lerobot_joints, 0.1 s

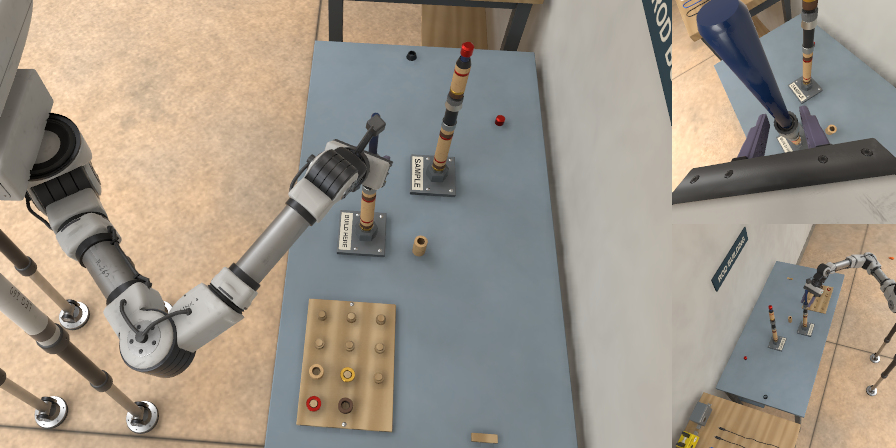R joints 59 90 -74 107 -72 60 -17, 778 96 303, 32 66 -68, 90 -43 0, 43. Torso joints 586. Base. Camera 725 -598 1267, -1 49 -87, 100 2 0
{"j1.pos": 58.8, "j2.pos": 89.9, "j3.pos": -73.8, "j4.pos": 107.4, "j5.pos": -72.3, "j6.pos": 60.0, "j7.pos": -17.4, "grip.pos": 39, "t1.pos": 586.1, "forward.pos": 0.0, "left.pos": 0.0, "turn_left.pos": 0.0}

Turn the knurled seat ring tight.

{"j1.pos": 52.5, "j2.pos": 85.9, "j3.pos": -70.4, "j4.pos": 95.2, "j5.pos": -61.1, "j6.pos": 74.0, "j7.pos": -42.8, "grip.pos": 39, "t1.pos": 586.1, "forward.pos": 0.0, "left.pos": 0.2, "turn_left.pos": 0.0}
